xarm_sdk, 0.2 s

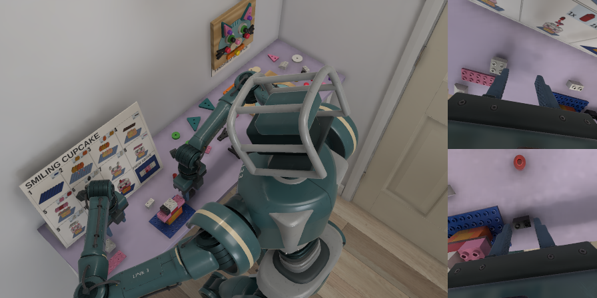R 347 40 27, 0 1 -100, 6 -100 -1, 42. L 424 299 58, -1 0 -100, 12 -99 0, 50. Base. Camera -244 543 1322, 39 -44 -81, -74 -67 0
right.set_servo_cartesian([347.4, 39.6, 26.8, -179.7, -0.3, 3.3])
right.set_gripper_position(328)
left.set_servo_cartesian([423.6, 299.0, 58.3, -179.8, 0.4, 7.1])
left.set_gripper_position(390)
base.move(0.0, 0.0, 0.0)

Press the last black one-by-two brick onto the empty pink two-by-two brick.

right.set_servo_cartesian([347.4, 39.6, 19.8, -179.7, -0.3, 3.8])
right.set_gripper_position(19)
left.set_servo_cartesian([423.6, 298.9, 58.3, -179.8, 0.4, 7.1])
base.move(0.0, -0.1, 0.0)
